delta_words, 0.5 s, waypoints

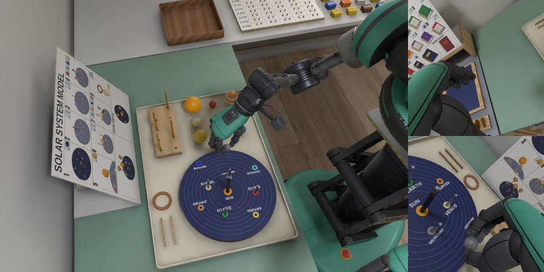R 50 795 480, 2 100 2, -90 2 -44, 15, tips 15 30 124, 24 60 126, 6 60 125, -10 41 60, -22 40 54. L 294 591 111, 0 100 0, 94 0 35, 96, tips 15 12 123, 21 -106 124, 4 -106 125, -12 -107 122, -28 -104 102. Base. Camera 911, -1 84 54, 100 2 0

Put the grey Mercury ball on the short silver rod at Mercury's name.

R right 8 near 53 ccw 5 close 15t501507498i498496498m500498499r500500500l500500500 L right 0 B500500500
